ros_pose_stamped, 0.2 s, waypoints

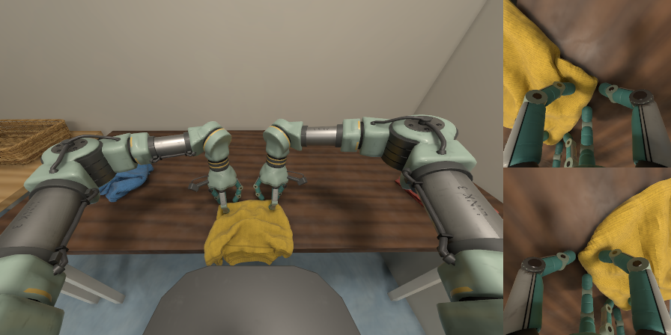R 488 -64 823, -14 6 -99, -55 83 13, 42, tips 0 -29 147, 25 14 146, -25 14 147. L 475 85 823, -13 -7 -99, 43 89 -13, 42, tips 0 29 146, 25 -14 147, -25 -14 147. Base. Head 0 40. Camera 112 0 1293, 76 0 -65, 0 -100 0
right_pose: {position: {x: 0.4883, y: -0.0639, z: 0.8232}, orientation: {x: 0.290, y: -0.954, z: -0.050, w: 0.060}}
right_gripper: {position: 0.0416}
right_thumb: {thumb_x: 0.0000, thumb_y: -0.0287, thumb_z: 0.1465}
right_index: {index_x: 0.0249, index_y: 0.0143, index_z: 0.1463}
right_middle: {middle_x: -0.0250, middle_y: 0.0145, middle_z: 0.1466}
left_pose: {position: {x: 0.4746, y: 0.0847, z: 0.8234}, orientation: {x: -0.225, y: -0.971, z: 0.051, w: 0.057}}
left_gripper: {position: 0.0419}
left_thumb: {thumb_x: 0.0000, thumb_y: 0.0290, thumb_z: 0.1462}
left_index: {index_x: 0.0250, index_y: -0.0144, index_z: 0.1466}
left_middle: {middle_x: -0.0250, middle_y: -0.0145, middle_z: 0.1467}
base: {forward: 0.0000, left: 0.0000, turn_left: 0.000}
head: {pan: 0.000, tilt: 0.699}

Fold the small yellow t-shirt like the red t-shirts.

right_pose: {position: {x: 0.4880, y: -0.0637, z: 0.8178}, orientation: {x: 0.292, y: -0.953, z: -0.052, w: 0.059}}
right_gripper: {position: 0.0407}
right_thumb: {thumb_x: 0.0000, thumb_y: -0.0293, thumb_z: 0.1465}
right_index: {index_x: 0.0250, index_y: 0.0142, index_z: 0.1460}
right_middle: {middle_x: -0.0250, middle_y: 0.0143, middle_z: 0.1462}
left_pose: {position: {x: 0.4742, y: 0.0847, z: 0.8174}, orientation: {x: -0.229, y: -0.970, z: 0.054, w: 0.055}}
left_gripper: {position: 0.0411}
left_thumb: {thumb_x: 0.0000, thumb_y: 0.0292, thumb_z: 0.1463}
left_index: {index_x: 0.0250, index_y: -0.0145, index_z: 0.1461}
left_middle: {middle_x: -0.0251, middle_y: -0.0146, middle_z: 0.1464}
base: {forward: 0.0000, left: -0.0002, turn_left: 0.000}
head: {pan: -0.003, tilt: 0.699}
